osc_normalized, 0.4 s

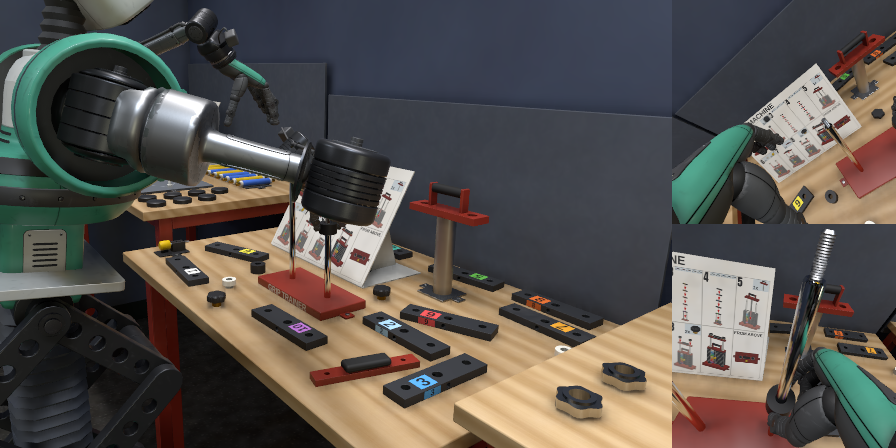R 520 -3 182, 13 44 -89, 97 -26 1, 18, tips 15 25 124, 14 70 125, 7 45 63, -10 43 56, -22 42 51. L 464 221 381, 0 0 -100, -100 0 0, 96, tips 15 12 123, 21 -106 124, 4 -106 125, -13 -107 122, -28 -104 102. Base. Camera -137 -938 483, 57 78 -25, 81 -58 2

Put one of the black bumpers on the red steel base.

[-0.005, 0.001, -0.484, 0.000, 0.000, 0.000, 0.94, 0.000, 0.000, 0.000, 0.000, 0.000, 0.000, 0.000, 0.000, 0.000, 0.000, 0.000, 0.000, 0.000, 0.000, 0.000, 0.000, 0.000, 0.000, 0.000, 0.000, 0.000, -1.00, 0.000, 0.000, 0.000, 0.000, 0.000, 0.000, 0.000, 0.000, 0.000, 0.000, 0.000, 0.000, 0.000, 0.000, 0.000, 0.000, 0.000, 0.000]
